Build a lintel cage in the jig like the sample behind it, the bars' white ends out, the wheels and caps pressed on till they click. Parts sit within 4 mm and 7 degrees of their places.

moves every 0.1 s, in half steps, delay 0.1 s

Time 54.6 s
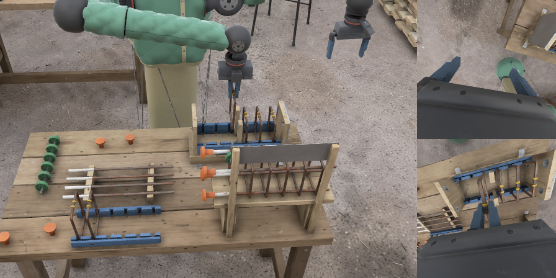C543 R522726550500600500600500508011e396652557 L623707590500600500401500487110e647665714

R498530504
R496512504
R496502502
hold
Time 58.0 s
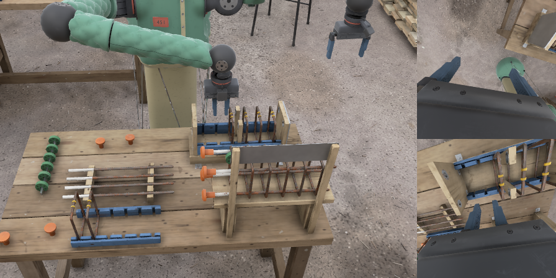C543 R509735538502600499600499508027e384658555 L623707590500600500401500487110e647665714

R421496434498500500505e452516503
R419498434e454514505
R417498434500500502500e454516505
R415502436e456522503
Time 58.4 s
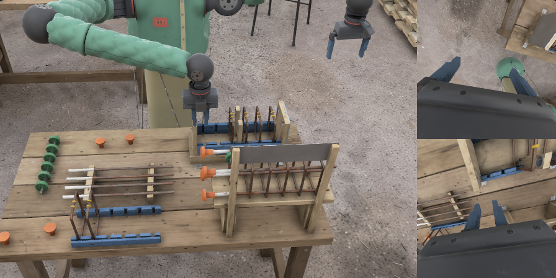C543 R492735523502600499600498508032e370660557 L623707590500600500401500487110e647665714

R415502436e456522505
R415504438e460522505
R415502436e462522505
R417504440e468520505
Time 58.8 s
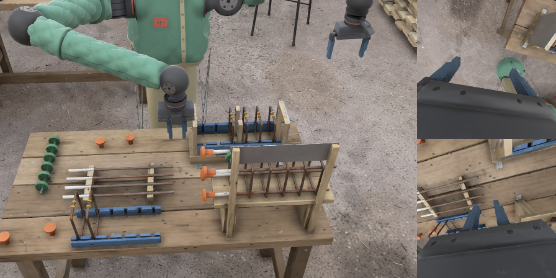C543 R474736509501600499600499508032e357664559 L623707590500600500401500487110e647665714

R415506440e470522505
R413506440e472522505
R413504442
R413506442
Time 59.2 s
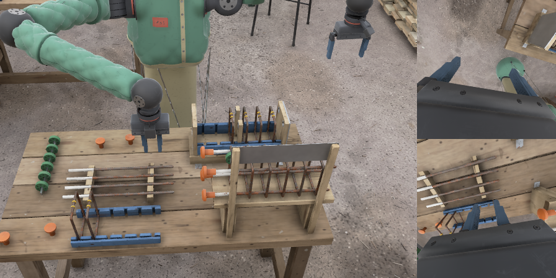C543 R455737495501600499600499508032e347667562 L623707590500600500401500487110e647665714

R415506442500500502500
R415504440e490518500
R413504440e490516500
R413506440e492522498
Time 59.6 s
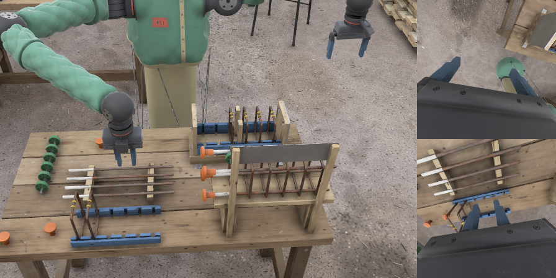C543 R437739481500600500600500508032e340671564 L623707590500600500401500487110e647666714

R417510442e502524492
R427516439e512526488
R441520441e522524484
R461526449
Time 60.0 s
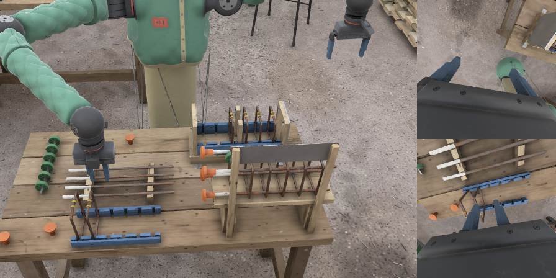C543 R419742468500600500600500508032e337674565 L623707590500600500401500487110e647666714

R477526458
R487520470
R492512482
R496506492
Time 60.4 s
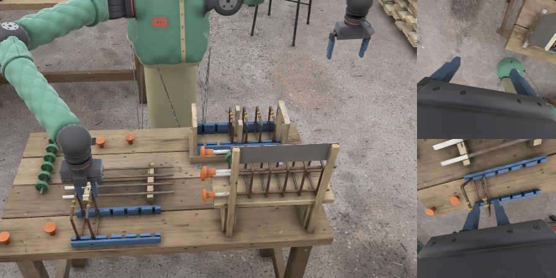C543 R413748457500600500600500508032e341678562 L623708590500600500401500487110e647666714

hold
R498498500
hold
hold
hold
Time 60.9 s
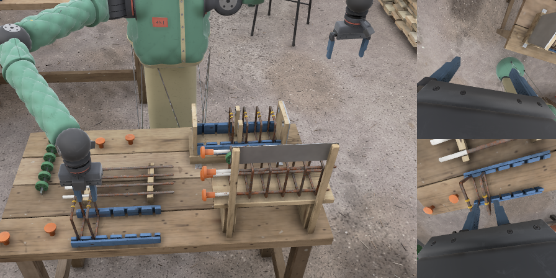C543 R413749456500600500600500508032e342679561 L623707590500600500401500487110e647666714

hold
R498508504
R496522504500500498500
R496532504
R496534502502500498500
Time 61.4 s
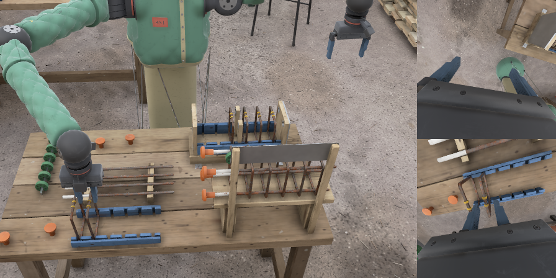C543 R413752456500600500600500508032e341681561 L623707590500600500401500487110e647666714

R498528502502500498500
R498520504500500498500
R498508504
R498502502
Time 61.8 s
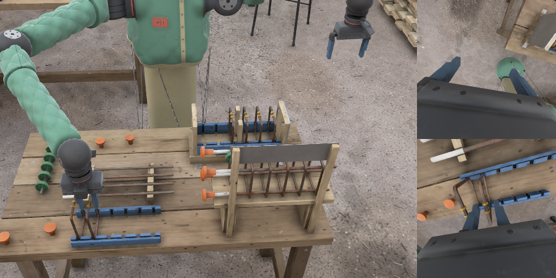C543 R413759456502600501600498508032e341684561 L623707590500600500401500487110e647666714

R498498502
R498498502500500498468
hold
R498498502500500500500
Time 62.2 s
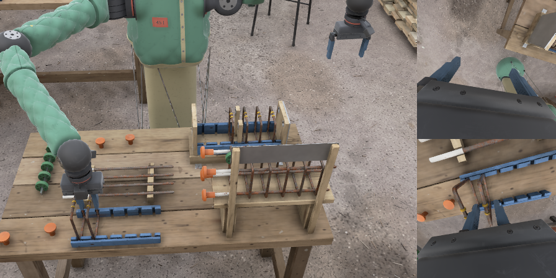C543 R413759456502600500600498508032e341685561 L623707590500600500401500487110e647666714

hold
hold
hold
R496488502
R496474502
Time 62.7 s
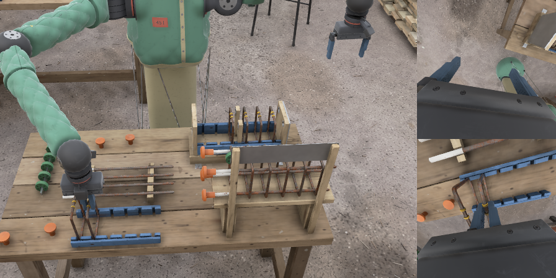C543 R413759456502600500600498508011e341685561 L623707590500600500401500487110e647666714

R500452506
R506434510e518474496
R516428522e516468498
R531430537
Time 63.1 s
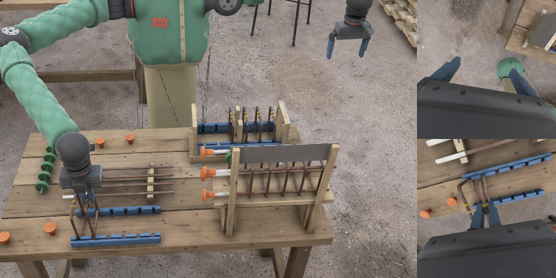C543 R413751457502600500600498508011e340680562 L623707590500600500401500487110e647666715

R543438553
R555444565
R559452573
R564454577e514472500
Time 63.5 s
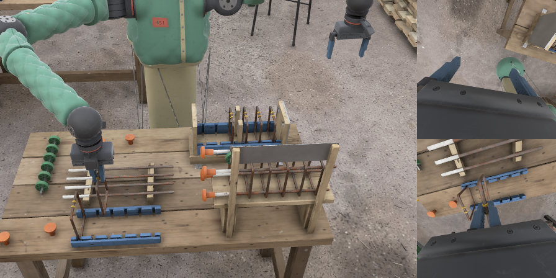C543 R423737468502600500600498508011e339673564 L623707590500600500401500487110e647666715

R566456579500500502500
R566456577
R568456579
R568454577
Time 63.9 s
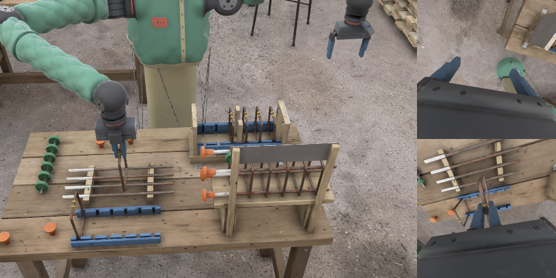C543 R438728484501600500600499508011e339666566 L623707590500600500401500487110e647666714

R566456579e534472493
R566456577e536466495
R568458579
R568460579
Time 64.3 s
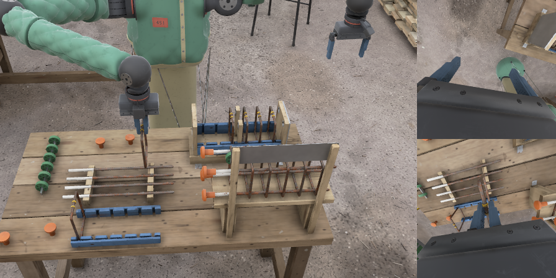C543 R453719501501600500600499508011e343658566 L623707590500600500401500487110e647665714

R569464575502500502500
R571468573e554474489
R578472577e564474487
R579478574e564478487
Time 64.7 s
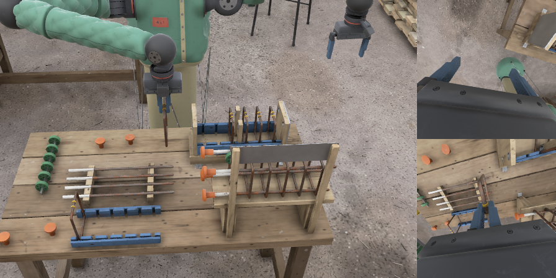C543 R469712517500600501600500508011e351652565 L623707590500600500401500487110e647665714

R579486570e568484485
R581488568e574486485
R583492568e580488484
R585496568e584488486
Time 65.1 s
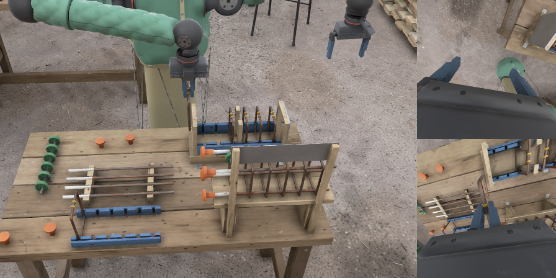C543 R487709533499600501600500508011e364646564 L623707590500600500401500487110e647665714

R577508560
R565524553
R547544539
R529560525e544528481
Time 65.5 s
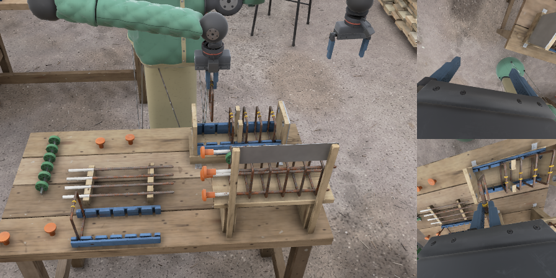C543 R505712546499600501600501508011e379644561 L623708590500600500401500487110e647665714

R514572516e534532481
R504570508
R500560504
R498540504
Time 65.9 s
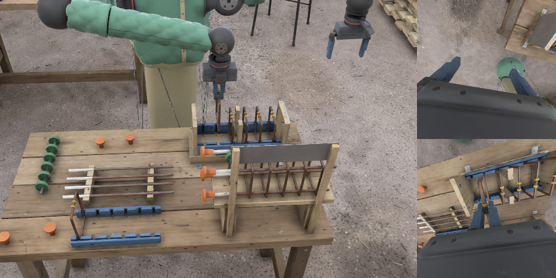C543 R509727550500600501600500508011e385650558 L623707590500600500401500487110e647665714

R498520504
R498508502
R498502502
hold
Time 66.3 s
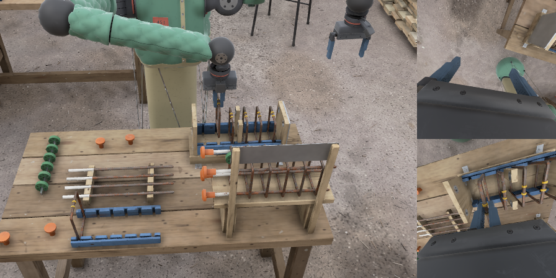C543 R510734550500600501600500508011e385653557 L623707590500600500401500487110e647665714

hold
hold
R496504500498500500500
R496512500498500498500
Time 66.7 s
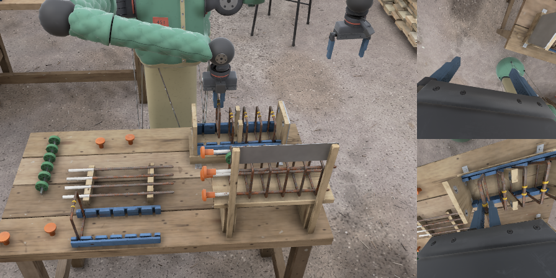C543 R510735550500600501600500508011e385654557 L623707590500600500401500487110e647665714

R498524500
R498534500e516522492
R498542500
R498540500
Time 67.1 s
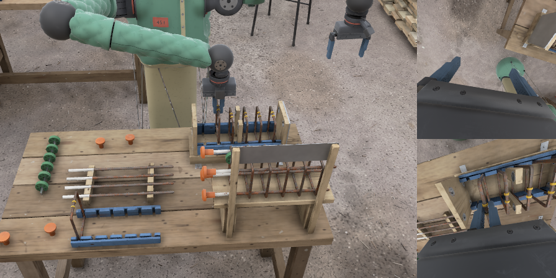C543 R510742549500600500600500508011e386656556 L623707590500600500401500487110e647665714

R496530502
R496520502
R496510502
R498502502
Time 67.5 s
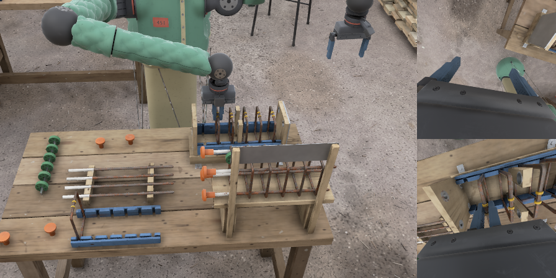C543 R509749549501600500600499508011e386660554 L623707590500600500401500487110e647665714

hold
hold
hold
R498496502498500500516
hold
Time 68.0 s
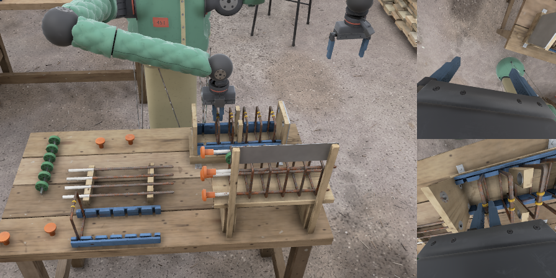C543 R509749549500600500600500508011e387661554 L623707590500600500401500487110e647665714

hold
hold
R496488502
R496474502
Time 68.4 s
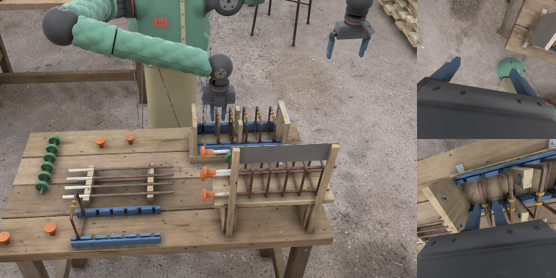C543 R509749549500600499600500508027e387660554 L623707590500600500401500487110e647665714

R492458496
R484448482e492484506
R471446465e482486506
R459458449e472500503
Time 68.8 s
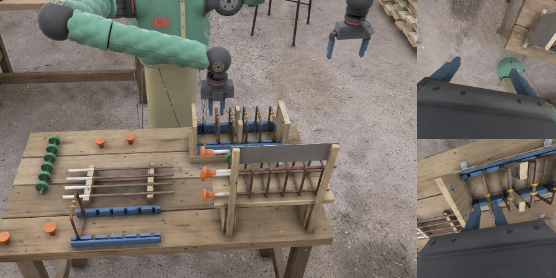C543 R507740546500600499600500508027e384657556 L623707590500600500401500487110e647665714

R447472435e464510501
R441484425e464516501
R434492423500500500505e462520501
R428498423e460522501
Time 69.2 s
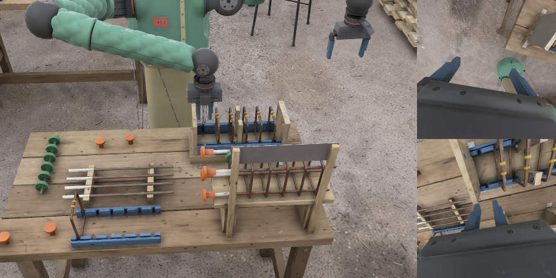C543 R496735531501600499600499508027e374656557 L623707590500600500401500487110e647665714

R425498425e460520501
R423500430e460520503
R419502434e460524503
R417504438e460524505
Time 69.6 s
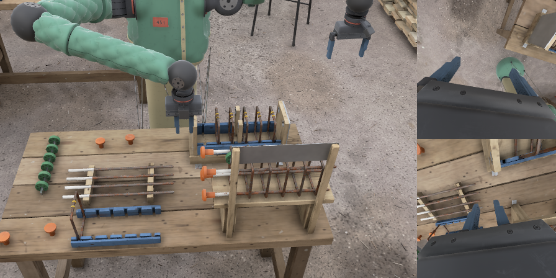C543 R480735515501600500600499508032e362660559 L623707590500600500401500487110e647665714

R411504438e458522507
R411504442e462522507
R411504444e464522507
R411506446e466522507
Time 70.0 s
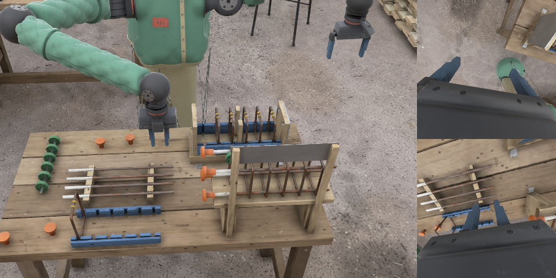C543 R461737501501600499600499508032e351663562 L623707590500600500401500487110e647665714

R409506446e468522507
R409504444e474522505
R411504444e478520504
R409506444e480518504
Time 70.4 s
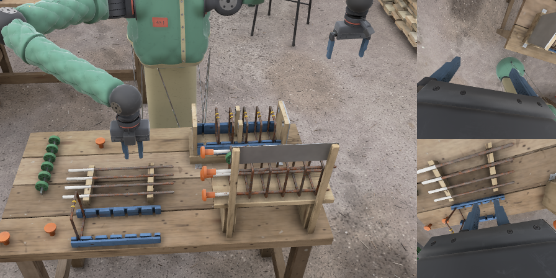C543 R441738488501600500600499508032e341667565 L623707590500600500401500487110e647665714

R409506446
R409504446
R409506444
R409508444
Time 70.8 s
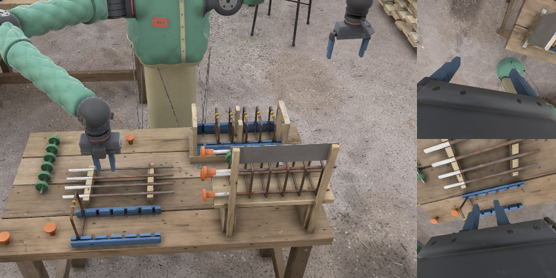C543 R422740476501600500600499508032e334670567 L623707590500600500401500487110e647666714

R417512444e506518492
R431516445
R451522449
R469526455
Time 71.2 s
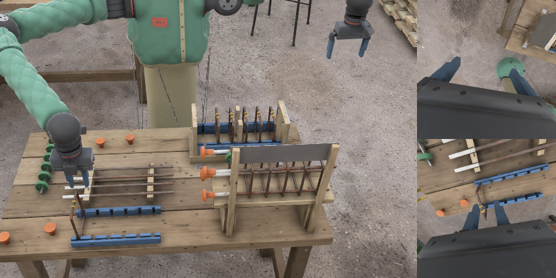C543 R405744463501600500600499508032e332674568 L623707590500600500401500487110e647666714

R481524464
R490518476
R494510488
R496502496
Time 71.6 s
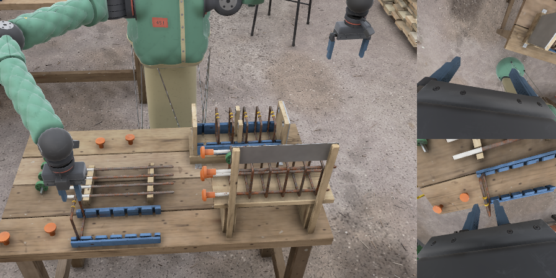C543 R402749456501600500600499508032e335678565 L623708590500600500401500487110e647666714

R498500500
hold
hold
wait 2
R498508502
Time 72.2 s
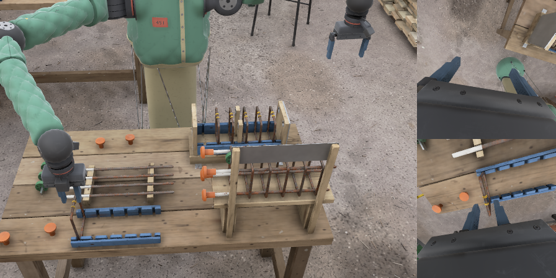C543 R402750455500600499600500508032e336679564 L623707590500600500401500487110e647666714

R498520502
R496530504502500498500
R496534504
R496528502
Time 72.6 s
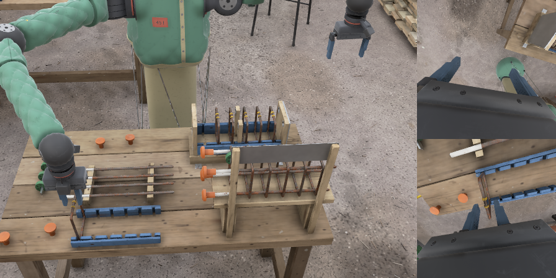C543 R402754455501600500600499508032e336681564 L623707590500600500401500487110e647666714

R498516502500500498500
R498508504
R498504504
hold
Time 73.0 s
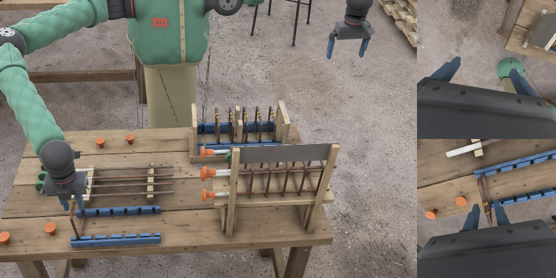C543 R402759455502600500600498508032e335684564 L623707590500600500401500487110e647666715

R498498502500500500468
hold
hold
hold
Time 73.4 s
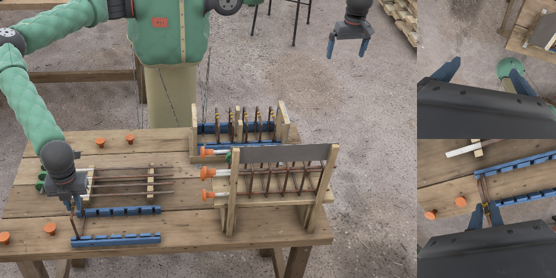C543 R402759455502600500600498508011e336684563 L623707590500600500401500487110e647666714

R498494502
R498480502
R498462502
R502444506e516480496
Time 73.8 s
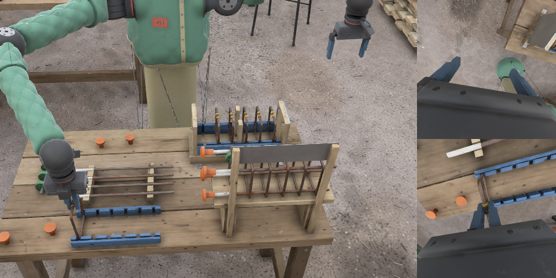C543 R402757455502600500600498508011e336683564 L623707590500600500401500487110e647666714

R510432514e516470498
R527428527
R541436543
R553446555
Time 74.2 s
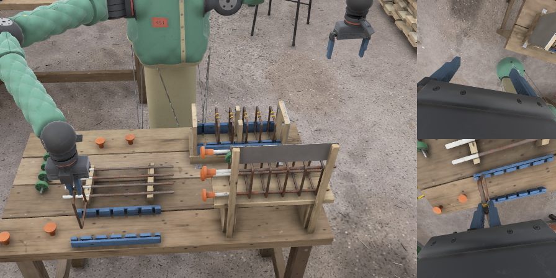C543 R406743460502600500600498508011e335676565 L623707590500600500401500487110e647666715

R561452561
R567456567500500500500
R571458573e518472498
R571460573
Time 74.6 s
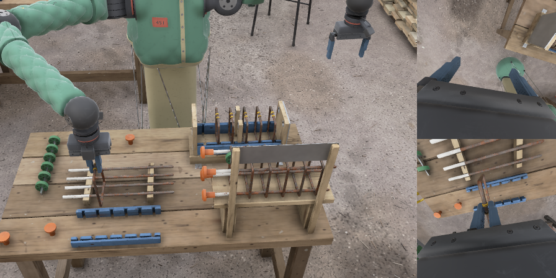C543 R421734473501600500600499508011e334670567 L623707590500600500401500487110e647666714

R573460575
R571460571502500500500
R573460573e534474491
R571460571500500502500e538470491
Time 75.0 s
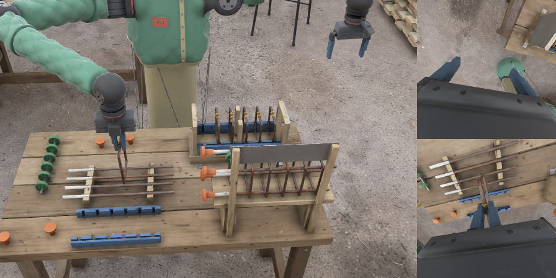C543 R437726489501600500600499508011e336664568 L623707590500600500401500487110e647666714

R571460573e540472491
R571460573e540476489
R571462573e544476489
R571462573e548474489
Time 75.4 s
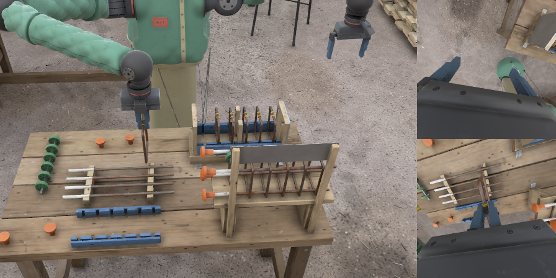C543 R453718504500600500600500508011e342656568 L623707590500600500401500487110e647665714

R573466575e552478487
R571472573e554478487
R573476575e558478487
R574480577e560480487
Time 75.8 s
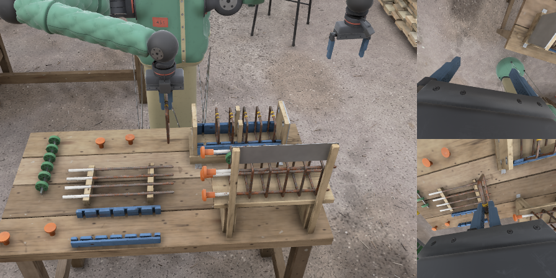C543 R470711520500600500600500508011e350649567 L623707590500600500401500487110e647665714

R572486577500500500500e562484487
R570492579e564486487
R570496579e568488487
R559514567e562498485
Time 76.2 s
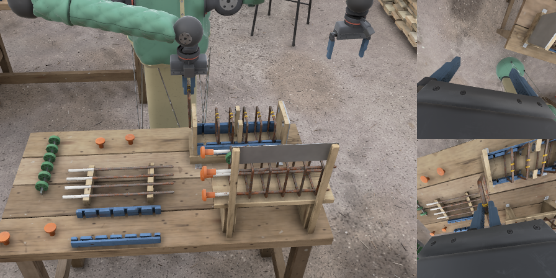C543 R487710537500600500600500508011e362644565 L623707590500600500401500487110e647665714

R549534555e556508483
R531554537e544522479
R514566520e532534477
R506574512e526538477
